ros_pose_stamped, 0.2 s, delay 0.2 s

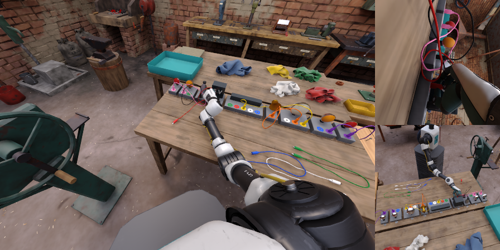R 661 -484 848, 38 -79 -48, 93 33 18, 0, tips 17 37 106, 19 60 109, 6 43 68, -10 41 60, -21 39 55. Base. Camera 99 -34 1390, 57 -27 -77, -39 -92 3
pose: {position: {x: 0.6611, y: -0.4844, z: 0.8476}, orientation: {x: 0.530, y: 0.676, z: -0.228, w: 0.459}}
gripper: {position: 0.0000}
thumb: {thumb_x: 0.0169, thumb_y: 0.0374, thumb_z: 0.1059}
index: {index_x: 0.0190, index_y: 0.0600, index_z: 0.1091}
middle: {middle_x: 0.0062, middle_y: 0.0433, middle_z: 0.0676}
ring: {ring_x: -0.0097, ring_y: 0.0405, ring_z: 0.0605}
little: {little_x: -0.0210, little_y: 0.0394, little_z: 0.0551}
base: {forward: 0.0000, left: 0.0000, turn_left: 0.000}

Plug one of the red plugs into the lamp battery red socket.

pose: {position: {x: 0.6622, y: -0.4837, z: 0.8463}, orientation: {x: 0.530, y: 0.677, z: -0.229, w: 0.457}}
thumb: {thumb_x: 0.0169, thumb_y: 0.0349, thumb_z: 0.1049}
index: {index_x: 0.0190, index_y: 0.0595, index_z: 0.1056}
middle: {middle_x: 0.0063, middle_y: 0.0433, middle_z: 0.0693}
ring: {ring_x: -0.0097, ring_y: 0.0399, ring_z: 0.0609}
little: {little_x: -0.0207, little_y: 0.0395, little_z: 0.0554}
